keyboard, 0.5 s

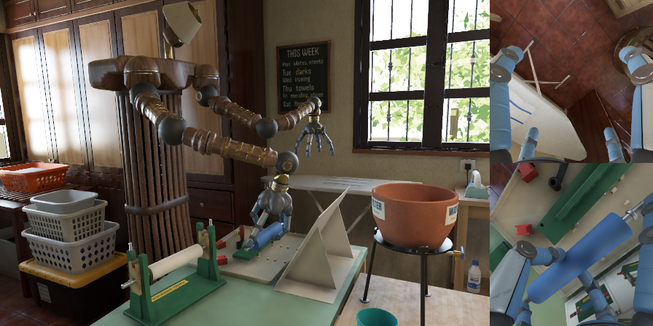R 62 476 1247, -26 95 14, 82 30 -48, 36, tips 0 -27 176, 137 0 165, 0 29 177, -136 0 166. L 397 298 2075, 0 100 0, -47 0 -88, 195, tips 0 110 179, 110 0 179, 0 -110 179, -110 0 179. Base. Camera 596, -1 17 99, 100 4 0

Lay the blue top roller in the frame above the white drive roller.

R> a45 r54 s97 k3 e2 l4 x15
